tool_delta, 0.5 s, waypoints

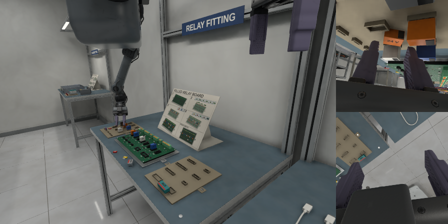R 194 -19 339, 0 100 0, 13 0 -99, 94. L -342 402 1143, 6 76 -64, 100 0 10, 39. Base. Camera 443, -1 28 96, 100 4 0

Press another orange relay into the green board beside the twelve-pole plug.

R500500500 L503499521499500499500 B500500500
